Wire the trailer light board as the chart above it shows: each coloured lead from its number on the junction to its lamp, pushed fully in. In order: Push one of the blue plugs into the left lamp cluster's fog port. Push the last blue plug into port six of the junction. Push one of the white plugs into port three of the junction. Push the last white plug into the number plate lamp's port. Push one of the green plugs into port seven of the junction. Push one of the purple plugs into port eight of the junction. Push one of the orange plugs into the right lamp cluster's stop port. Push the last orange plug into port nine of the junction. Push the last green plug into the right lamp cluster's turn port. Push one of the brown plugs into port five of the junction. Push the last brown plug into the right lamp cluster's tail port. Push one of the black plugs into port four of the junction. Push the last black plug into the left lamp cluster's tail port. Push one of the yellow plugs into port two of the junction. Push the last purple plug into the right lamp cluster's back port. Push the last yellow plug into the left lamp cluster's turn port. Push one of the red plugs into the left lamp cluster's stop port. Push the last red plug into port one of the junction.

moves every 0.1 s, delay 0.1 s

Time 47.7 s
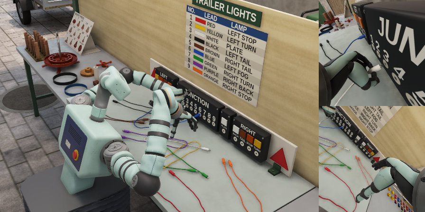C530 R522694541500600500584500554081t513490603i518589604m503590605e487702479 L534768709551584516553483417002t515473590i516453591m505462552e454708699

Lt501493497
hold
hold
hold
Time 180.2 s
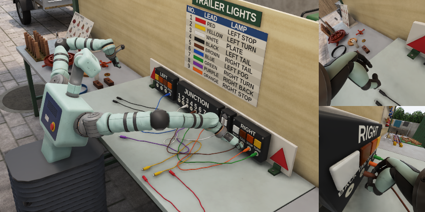C530 R598767615550582528554497416001t514529589i516548591m505538552e499711591 L438731774544590493538474411012t515478590i514443591m505463562e355692770

R504497506
Rt504517491
R501497504
R499497503
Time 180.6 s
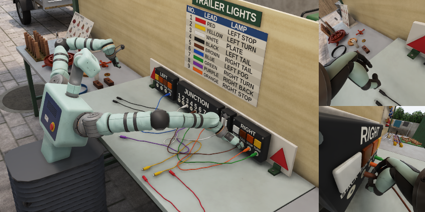C530 R599767616550582528554496416001t513530589i515548591m505538552e499712593 L438731774544590493538474411012t515478590i514443591m505463562e355692770

R498497502
R497497502
hold
hold
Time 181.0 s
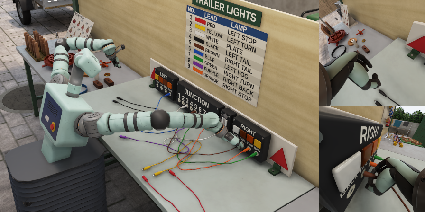C530 R599767616550582529554497416001t513530589i515548591m505538552e499711592 L438731774543590493538474411012t515478590i514443591m505463562e355692770

hold
R499496503
R499496504
R501497505
R502497506
